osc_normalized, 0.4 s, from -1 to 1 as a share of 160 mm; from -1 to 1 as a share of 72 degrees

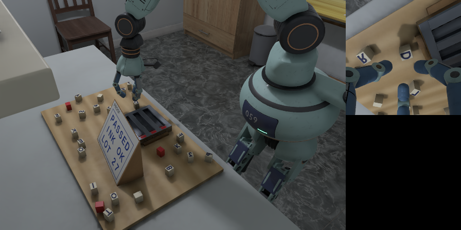R 374 -322 873, 10 -1 -100, 84 53 8, 36, tips 0 -26 146, 22 13 147, -22 13 147. Base. Camera 723 435 1429, -45 -64 -62, -82 58 0

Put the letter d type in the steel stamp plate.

[-0.046, 0.015, -0.025, -0.021, 0.057, 0.481, 0.50, 0.000, 0.000, 0.000, 0.000, 0.000, 0.000, 0.000, 0.000, 0.000, 0.000, 0.000, 0.000]
